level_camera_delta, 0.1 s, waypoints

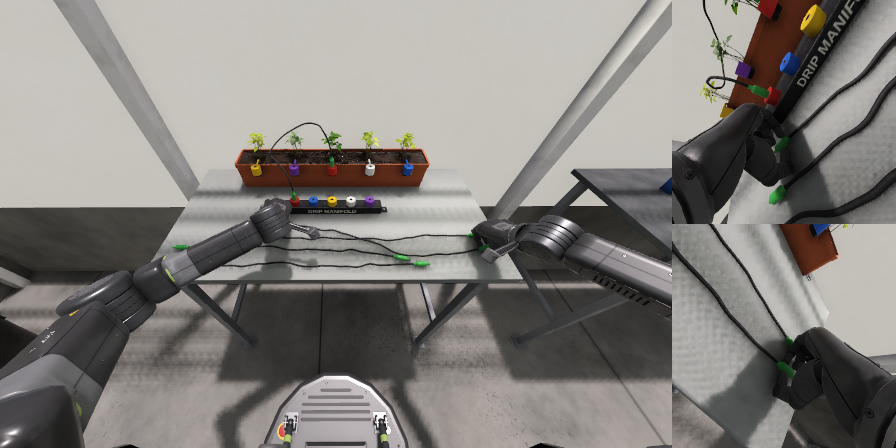R 425 534 375, 27 96 7, -24 0 97, 4, tips 17 31 106, 18 58 108, 6 44 74, -10 40 66, -21 39 59. L -179 532 467, -33 92 22, -14 18 -97, 8, tips 16 -31 106, 18 -64 108, 6 -44 75, -10 -40 66, -21 -39 60. Base. Head 0 45. Camera 532, 0 75 66, 100 0 0

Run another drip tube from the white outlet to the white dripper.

R500501500499500500496t504530479i506474478m500500497r500500497l501500497 L499502499500500500496t501496501i499500500m500500501r500500500l500499499 B500500500 E499499
